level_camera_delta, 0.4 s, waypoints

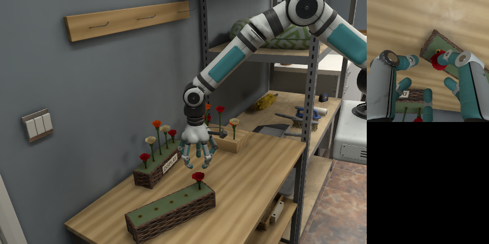R 9 565 929, -1 100 0, -98 -1 -21, 63, tips 0 -39 147, 38 -13 147, 24 32 147, -23 32 147, -39 -12 146. Base. Camera 744, -3 40 91, 100 8 0

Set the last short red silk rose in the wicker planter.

R505476644500500507498t500500500i498500500m500499500r500499500l502500500 B500500500
